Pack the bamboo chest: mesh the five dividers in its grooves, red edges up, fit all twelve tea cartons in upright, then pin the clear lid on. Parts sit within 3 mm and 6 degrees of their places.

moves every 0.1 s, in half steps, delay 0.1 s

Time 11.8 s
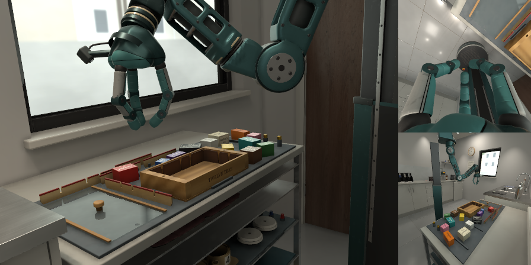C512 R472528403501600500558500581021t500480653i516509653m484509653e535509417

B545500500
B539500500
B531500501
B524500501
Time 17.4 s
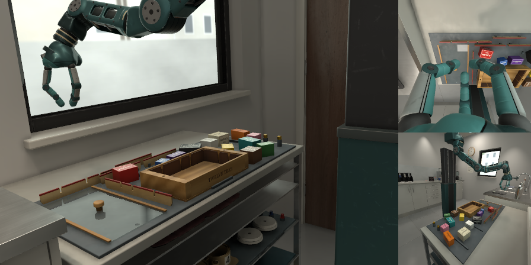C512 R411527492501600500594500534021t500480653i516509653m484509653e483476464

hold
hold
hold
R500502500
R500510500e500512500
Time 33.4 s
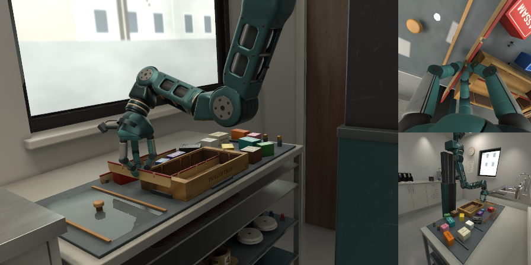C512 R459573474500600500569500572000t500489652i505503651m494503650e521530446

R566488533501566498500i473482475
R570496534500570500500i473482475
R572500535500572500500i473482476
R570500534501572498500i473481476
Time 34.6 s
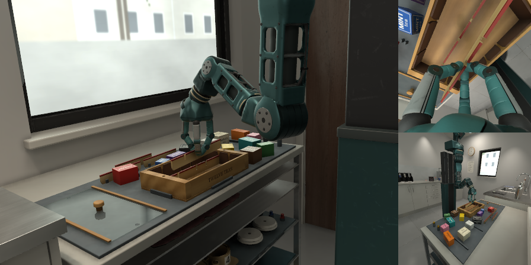C512 R500570494499600499581500441000t500489652i505503651m494503650e543536429

R504510502501504498500t499529480i475480476
R502504501t499529480i475480476
R500500500501500498500t499529480i475480476
Rt499529480i475480476
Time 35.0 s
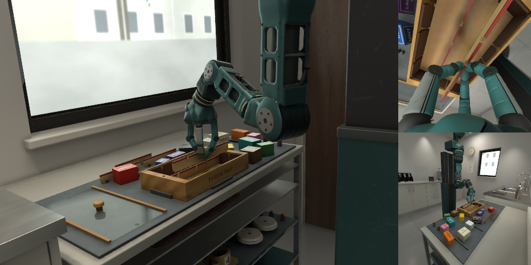C512 R502572495500600500577500436000t500489652i505503651m494503650e543536428

Rt499529480i475480476
Rt499529480i475480477
Rt499529480i475480477
Rt499529480i476479477
Rt498529480i476479477
Rt498530480i476479477
Rt498530480i476479477
R501502498502502501500t498530480i476479477
R503504497505502502500t498530480i476479477
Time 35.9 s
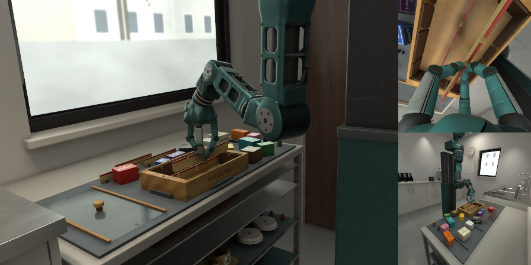C512 R502572495500600500576500436000t500489652i505503651m494503650e543536428

R503506497t498530479i477479477
R501508498t498530479i477479477
R500516500t498530479i477478477
R500524500t498530479i477478477
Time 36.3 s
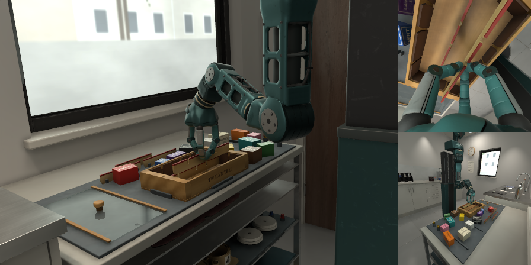C512 R502574495499600502576502435000t500489652i505503651m494503650e545536426

R500528500t498530479i477478477
R500528500t498530479i477478477
R500526500t498530479i477478478
R500526500t498530479i478478478
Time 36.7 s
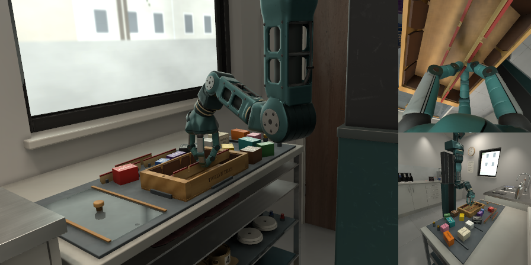C512 R502580495500600502576502435000t500489652i505503651m494503650e545536425

R500526500t498530479i478478478
R500526500t498530479i478478478
R500518500t498530479i478478478
R500510500t498530479i479478479
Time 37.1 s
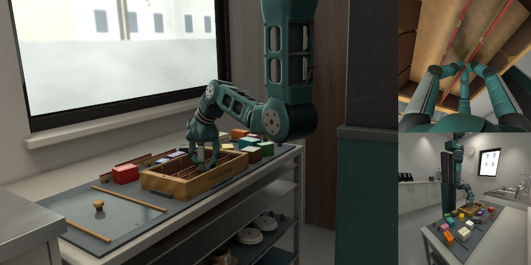C512 R502585495500600502576502435000t500489652i505503651m494503650e546536424

Rt498530479i479478479
R500502500t498530479i479478479
Rt498530479i479478480
Rt498530479i480478480
Rt498524485i482486486m522487482
Rt499508496i494494496m508495495
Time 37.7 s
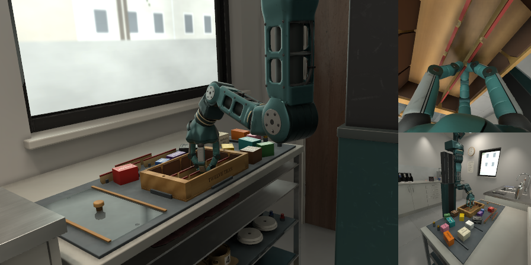C512 R502586495499600502576502435000t500489652i505503651m494503650e546536424

R500500500t500499500i501500500m499500500
Rt500499500
Rt500499500i501501500m499501500
Rt500499499i502501499m498501499
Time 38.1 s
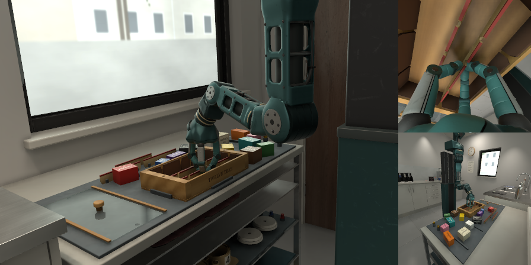C512 R502586495499600502576502435004t500486653i507504652m492504651e546536424

Rt500496499i506504500m495503500
Rt500495499i509505500m493504501
Rt500496500m494504502
R500496500t500499501i504502501
R500490500
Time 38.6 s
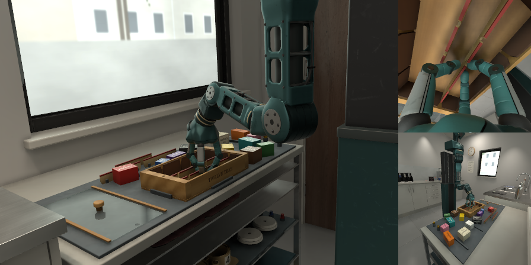C512 R502586495499600502576502435017t500481652i514508652m486508651e546536424

R500474500
R500454500m499501501
R497430503t500499500i501501500m498501501
R492412507500496500500
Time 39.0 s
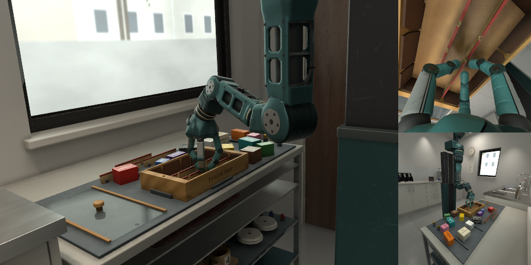C512 R502580495499600502576502435019t500482653i516509652m485509652e545536424

R478402525498484499500
R458400544498470499500
R436408568498458499500
R417422585498446499500
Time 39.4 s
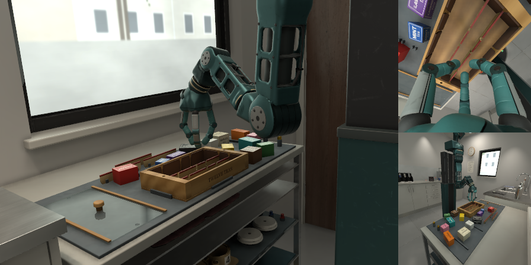C512 R497561499499600502583502444022t500481653i517510652m483510653e539535437

R408444595498438499500
R406466596498436499500
R411484589497440501500
R419494582499444502500
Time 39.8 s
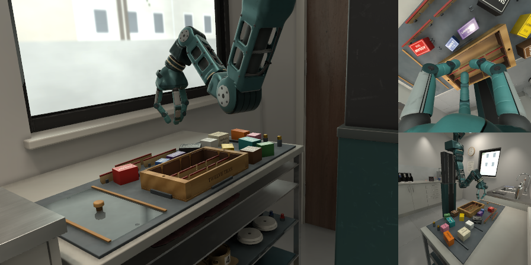C512 R479548518500600501599500483022t500481653i517510652m483510653e523524465

R426500576501450503500
R434502569502456501500
R443502558502462501500
R463502538501474503500
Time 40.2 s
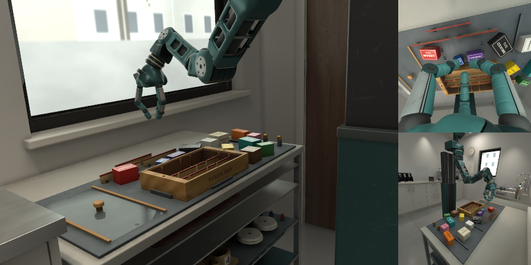C512 R463547535500600500598500521022t500481653i517510652m483510653e512506483

R482502520501486503500
R495502506
hold
R500502500
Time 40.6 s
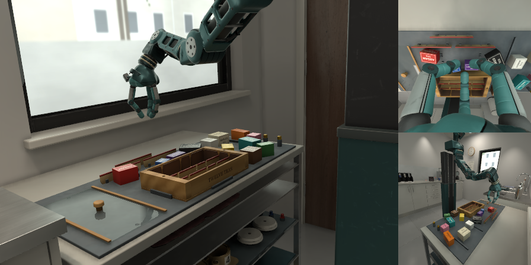C512 R457547540499600500594501534022t500481653i517510652m483510653e507496489

hold
hold
hold
hold
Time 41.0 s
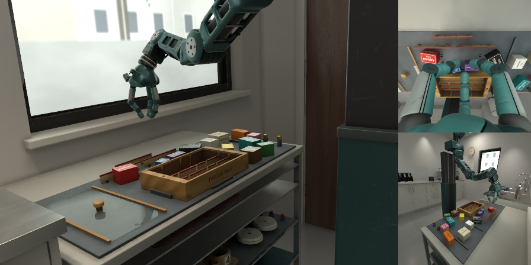C512 R457547540499600500594501534022t500481653i517510652m483510653e507496489

R500504500
R500514500e498510499
R500528500e498526499
R500542500e500538500
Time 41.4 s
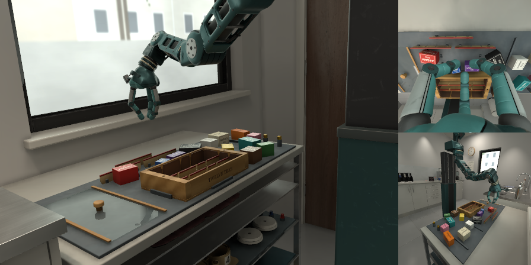C512 R457549540499600500594501533022t500481653i517510652m483510653e507497489

R500550500e500542500
R500550500e500542500
R500544500e498540499
R500536500e498538499
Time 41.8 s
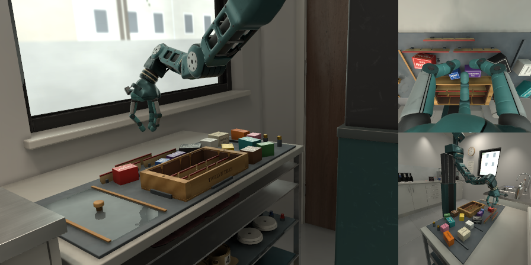C512 R457560540499600500594501534022t500481653i517510652m483510653e508506489

R500534500e498538499
R500536500e498540499
R500540500e498542499
R500540500e498540499
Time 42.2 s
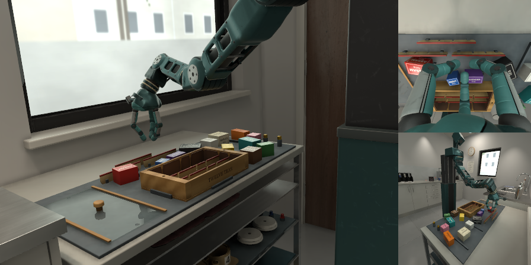C512 R457568540499600500594501533022t500481653i517510652m483510653e508514489

R500538500e498538499
R500536500e498538499
R500528500e497538501
R500514500e497526501
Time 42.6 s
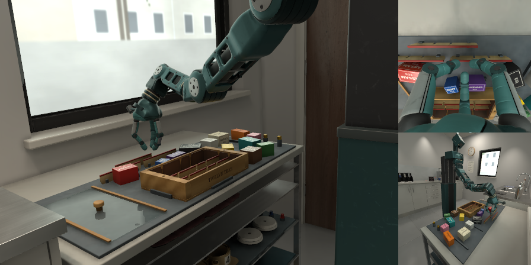C512 R457576540499600500594501533022t500481653i517510652m483510653e508522489

hold
hold
hold
hold
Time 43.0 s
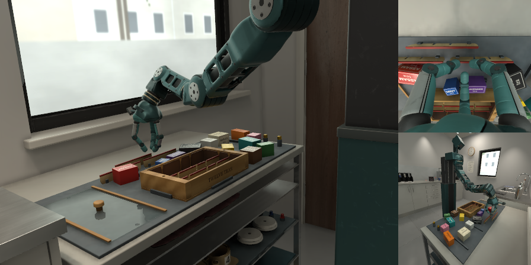C512 R457577540499600500594501533022t500481653i517510652m483510653e507526489

R499508497501500498500
R499516497
R499532497499498497500
R501542498t500504500i498499500m503498500
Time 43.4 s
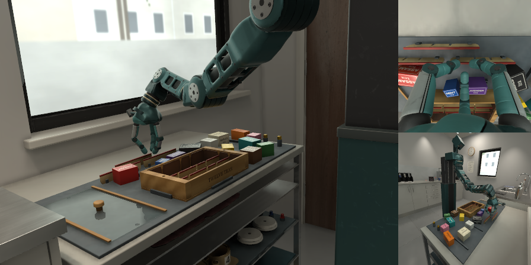C512 R457579540500600500594500534022t500481653i517510652m483510653e507526489

R500534500500500500500t500506500i496498500m505497500
R500522500
R500510500t500506500i496497500m505497500
Rt500506500i496497500m505497500
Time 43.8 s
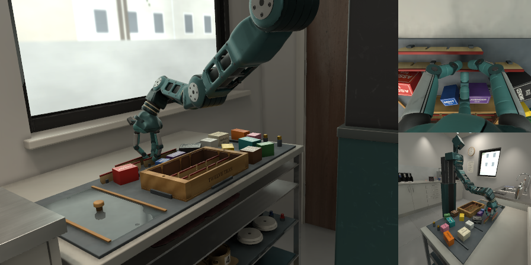C512 R457586540501600500594500534013t500486653i514508653m488507653e507526489

Rt500506500i496497500m505497500
Rt500506499i495497500m501499499
Rt500506499i495497500
R502502501i495497500
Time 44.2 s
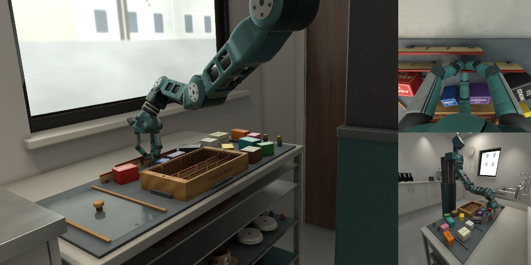C512 R457586540500600500594500534005t500491654i509505653m489507654e507526489

Rt500503498i498499499m504498498
Rt500513492i486492490m517490490
Rt500523485i474485478m529483479
R500494500t500529479i468481469m536479469
R501484498i469482470
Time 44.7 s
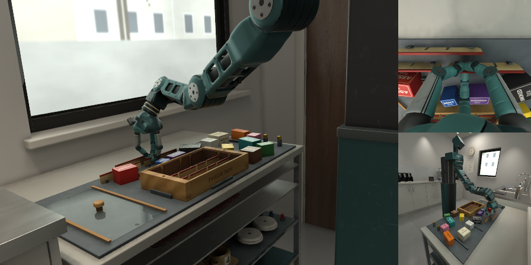C512 R457586540500600500594500534000t500494652i506504652m490506653e507526489

R501462498500498500500t500527481i469482471
R501444498500496500500t500522486i475485479m529483478
R502434496500486500500t500519488i478487482m526485481
R504436491500472500500
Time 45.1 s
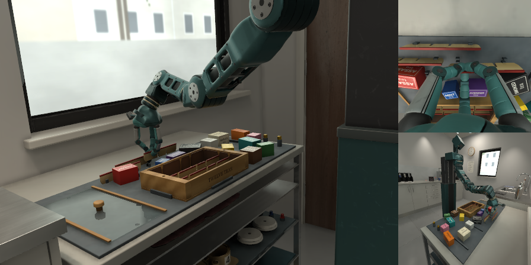C512 R457579539500600500594500535000t500494652i506503651m490506653e507526489

R507454485500454500500t500521487i476486481m528484479
R506474481500440500500t500523484i473484477m531482475
R500490485504436502500t500526482i470483474m533481472
R492498494508436506500t500527481i469482472m534480470
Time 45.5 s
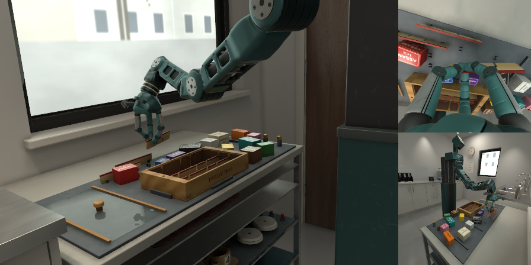C512 R459569537500600501578499562000t500494652i506503651m490506653e506521491

R479502508516440509500
R469504519524444511500
R466504522529442509500t500522486i475485479m529483478
R466504522534440507500t500519488i478487482m526485481
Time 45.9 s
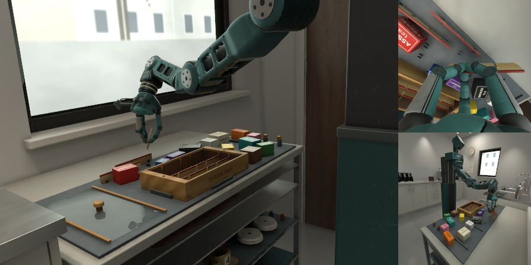C512 R455569538492599511544494590000t500494652i506503651m490506653e502516492

R468504523538436504500t500521487i476486481m528484479
R470504523541430501500t500520488i477487483m526485481
R473500525546422497500i477487482
R477498520547420493500t500521486i476486480m528484479
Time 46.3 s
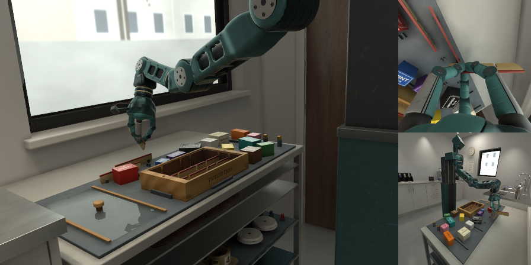C512 R447570544479593530499469595000t500494652i506503651m490506653e498515490

R484496515540430490500t500520487i477487482m526485480
R492496507531442485500t500522485i475485479m529483477
R498494505527450484500t500525483i472484475m532482474
R502496501524450482500t500520488i477487482m526485481
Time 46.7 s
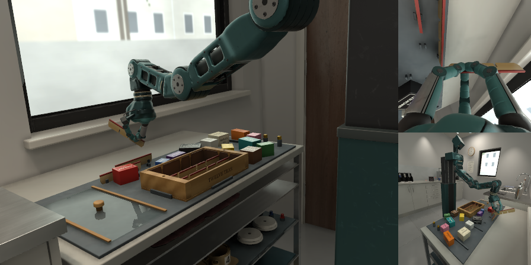C512 R444569548466585541452447570000t500494652i506503651m490506653e496520485

R506496501523450480500t500521486i476486480m528484479
R510496498521450474500
R514494493520452472500t500523484i473484477m531482475
R520492489519450469500t500526482i471483474m533481472
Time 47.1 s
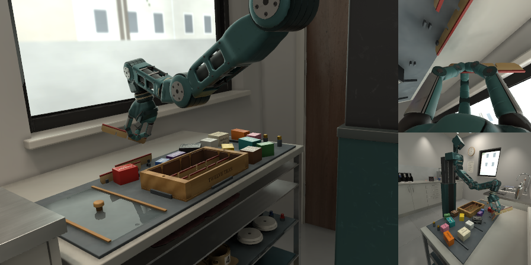C512 R445568548463583542424447537000t500494652i506503651m490506653e495524482

R532494477515438456500t500527481i469482472m534480470
R544490465514426445500
R550490453511428443500
R550492444504434447500
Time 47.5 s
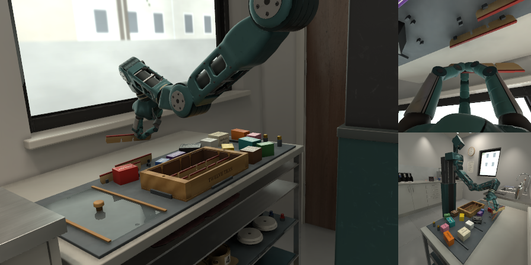C512 R452566543471588537404472492000t500494652i506503651m490506653e496530476

R547494436497440453500
R542496431492446459500
R538500427488448468500
R534504425486448474500
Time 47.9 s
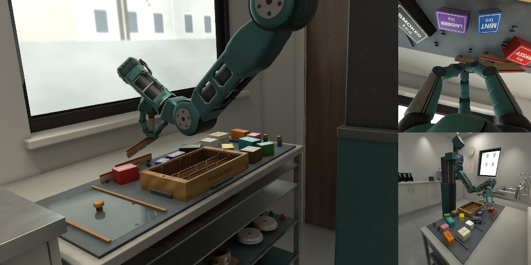C512 R462565530489595528414504450000t500494652i506503651m490506653e498540467

R530508424485448480500
R530510426483446484500
R528510429482444485500
R527510431482442487500
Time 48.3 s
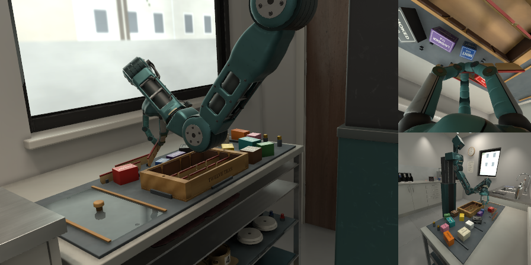C512 R469566514496599514440509420000t500494652i506503651m490506653e504548458

R526510437483438490500t500525483i472484475m532482474
R525508445484434493500t500521486i476486480m528484479
R519504458489432495500
R513502471496432498500t500523484i473485477m531482475
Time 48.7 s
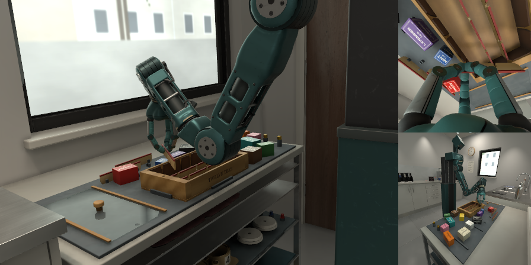C512 R475568500500600502482502402000t500494652i506503651m490506653e511554452

R510504478500438500500t500526482i471483474m533481472
R507508484500450500500t500527481i469482472m534480470
R504514491499468502500
R502516495497484501500t500525483i472484475m532481473
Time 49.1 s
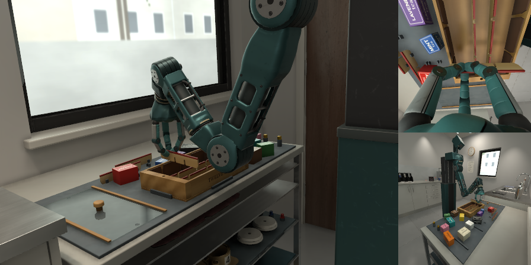C512 R477569495501600501527500404000t500494652i506503651m490506653e518558448

R501510498t500519488i478487482m526485481
R500504500
hold
hold
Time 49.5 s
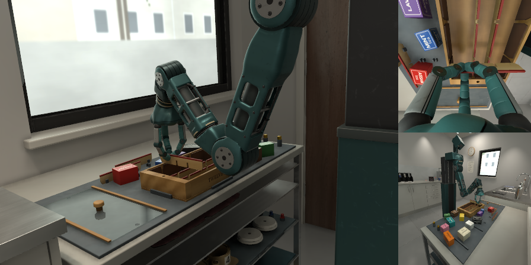C512 R478571494500600499534499406000t500494652i506503651m490506653e520559447

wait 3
R501502503498500504500
R503504503496502505500
R503506503
R499506502
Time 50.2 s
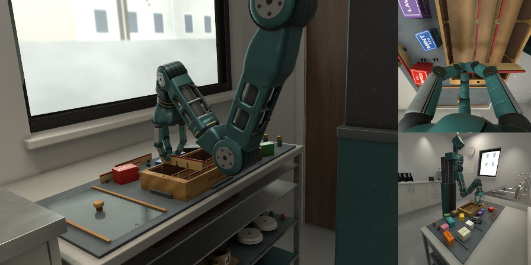C512 R478572494498600498533499406000t500494652i506503651m490506653e521559447

R500514500
R500520500
R500522500
R500522500
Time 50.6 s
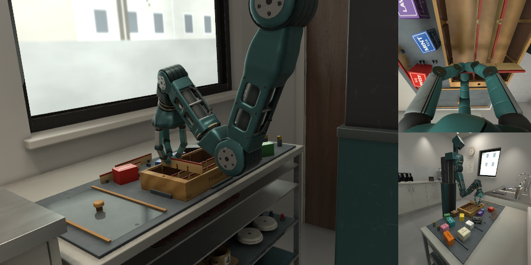C512 R478574495498600497533498406000t500494652i506503651m490506653e522560446

R500524500
R500524500
R500524500
R500522500
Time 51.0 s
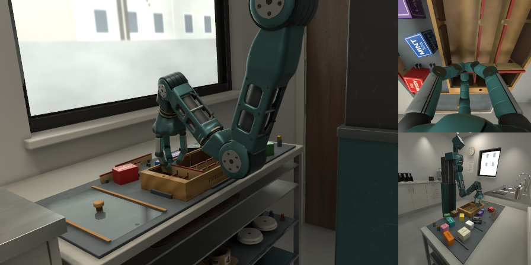C512 R478579495498600497533498405000t500494652i506503651m490506653e524561444

R500516500
R503510499
R500504500
R500500500
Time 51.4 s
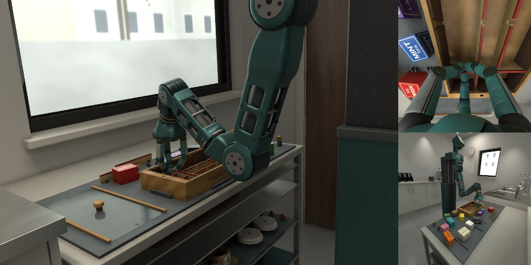C512 R478583495498600497533498406000t500494652i506503651m490506653e526561443

hold
hold
R500502500t500515491i482490487m521488486
Rt500505497i494496496m507496496
R500502500t500499500i501500500m499500500
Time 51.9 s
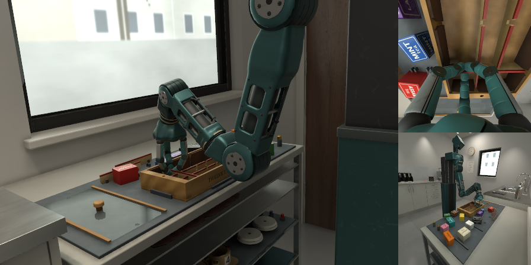C512 R478583495498600498533498406000t500494652i506503651m490506653e526561443

Rt500499500
Rt500498500i501501500m499500500
Rt500498499i502501499m499501499
Rt500493499i505503499m496502499
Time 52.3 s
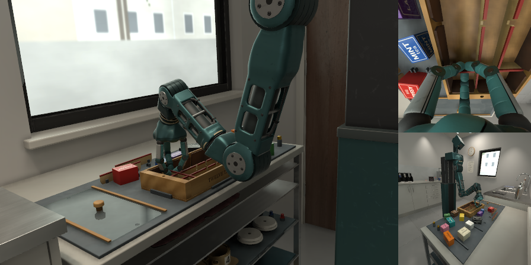C512 R478583495498600498533498405004t500492653i508504652m488507653e526561443

Rt500491500i507504500m495503499
Rt500494500m497502500
R500494500i503502501m501500500
R500486500t500497500i505503502m499500500
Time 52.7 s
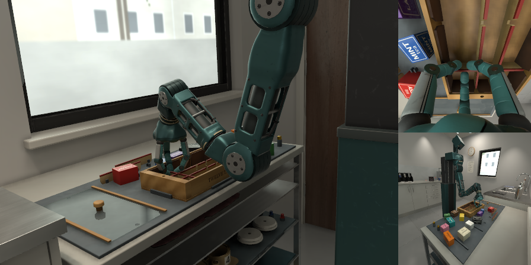C512 R478583495498600498533498405017t500483652i512507651m484509652e526561443

R500466500
R499446502
R486444511500506500500i501500500
R470452523500512500500
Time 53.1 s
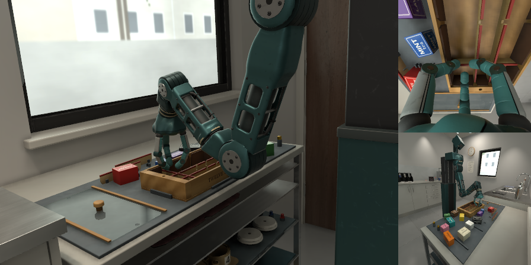C512 R478577495498600498533499405022t500481652i517510653m483510652e523560445

R443470542500522500500
R418488564501534498500
R399498577502542496500
R393502581503544497500
